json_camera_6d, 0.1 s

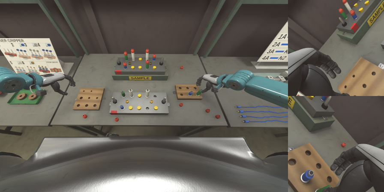R 376 -56 632, -1 50 86, -19 -85 49, 40, tips 15 19 125, 24 74 125, 7 74 126. L -421 -41 536, 0 50 87, -23 84 -49, 45, tips 15 -16 124, 24 -77 125, 7 -77 125. Base. Head 0 60. Camera 635, 0 -50 -87
{"right": {"position": [0.376, -0.056, 0.632], "rotation": [-0.981, 0.165, -0.102, -0.194, -0.849, 0.492], "gripper": 0.040, "thumb": [0.015, 0.019, 0.125], "index": [0.024, 0.074, 0.125], "middle": [0.007, 0.074, 0.126]}, "left": {"position": [-0.421, -0.041, 0.536], "rotation": [0.974, 0.197, -0.111, -0.227, 0.843, -0.487], "gripper": 0.045, "thumb": [0.015, -0.016, 0.124], "index": [0.024, -0.077, 0.125], "middle": [0.007, -0.077, 0.125]}, "base": [0.000, 0.000, 0.000], "head": [-0.001, 1.046]}

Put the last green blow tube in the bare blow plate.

{"right": {"position": [0.395, -0.047, 0.649], "rotation": [-0.985, 0.152, -0.088, -0.175, -0.853, 0.491], "gripper": 0.040, "thumb": [0.015, 0.020, 0.124], "index": [0.024, 0.074, 0.125], "middle": [0.007, 0.074, 0.126]}, "left": {"position": [-0.421, -0.041, 0.536], "rotation": [0.974, 0.198, -0.111, -0.227, 0.843, -0.488], "gripper": 0.045, "thumb": [0.015, -0.017, 0.124], "index": [0.024, -0.077, 0.125], "middle": [0.006, -0.077, 0.125]}, "base": [0.000, 0.000, 0.000], "head": [-0.001, 1.046]}
